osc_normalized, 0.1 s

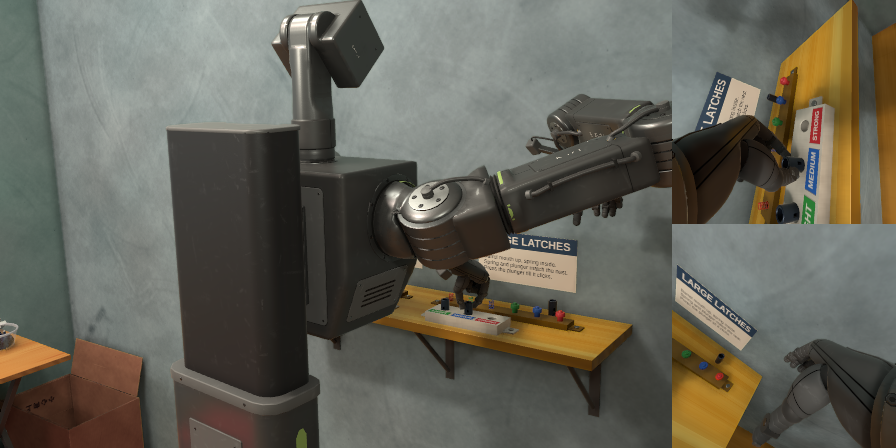R 534 -216 238, 0 0 -100, 100 0 0, 81, tips 13 -10 103, 18 89 104, 3 90 105, -11 90 102, -24 88 86. L 492 7 41, 20 27 -94, -81 59 -1, 5, tips 13 -27 104, 13 -51 105, 6 -37 53, -8 -35 47, -19 -35 42. Camera -734 -759 504, 72 66 -20, 67 -74 -3

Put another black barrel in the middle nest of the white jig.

[0.000, 0.000, 0.000, 0.000, 0.000, 0.000, -1.00, 0.000, 0.000, 0.000, 0.000, 0.000, 0.000, 0.000, 0.000, 0.000, 0.000, 0.000, 0.000, 0.000, 0.000, 0.000, 0.000, 0.000, 0.000, 0.000, 0.000, 0.000, 1.00, 0.000, 0.000, 0.000, 0.000, 0.000, 0.000, 0.000, 0.000, 0.000, 0.000, 0.000, 0.000, 0.000, 0.000, 0.000]
